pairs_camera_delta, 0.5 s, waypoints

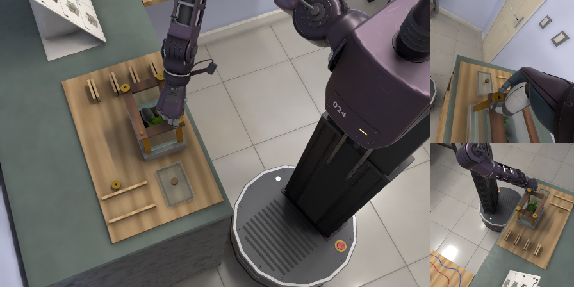R -95 -62 1155, -2 42 91, -25 88 -41, 15, tips 15 18 104, 13 54 105, 5 38 59, -8 35 52, -18 34 47. Base. Camera 2066, 2 -42 -91

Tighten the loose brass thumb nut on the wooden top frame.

position x=+0 y=+0 z=+0 grip=-5 thumb thumb_x=-15 thumb_y=+5 thumb_z=+0 index index_x=+14 index_y=-4 index_z=+0 middle middle_x=+0 middle_y=+0 middle_z=+0 ring ring_x=+0 ring_y=+0 ring_z=+0 little little_x=+0 little_y=+0 little_z=+0 | base forward=+0 left=+0 turn_left=+0.0
